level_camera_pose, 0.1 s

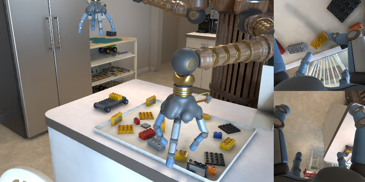R -255 206 1681, 0 100 0, 37 0 -93, 195, tips 0 -110 179, 109 0 179, 0 109 179, -109 0 179. L 145 465 751, 0 100 0, 94 0 -33, 74, tips 0 47 179, 146 0 158, 0 -47 179, -144 0 160. Base. Camera 1439, 0 35 94, 100 -1 0
R436551670500600500537500407195t500500500i500500500m500500500r500500500 L536616438500600500594500467074t500500500i500500500m500500500r500500500 B500500500

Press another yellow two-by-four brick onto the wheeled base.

L536621438500600500594500467074r497500497
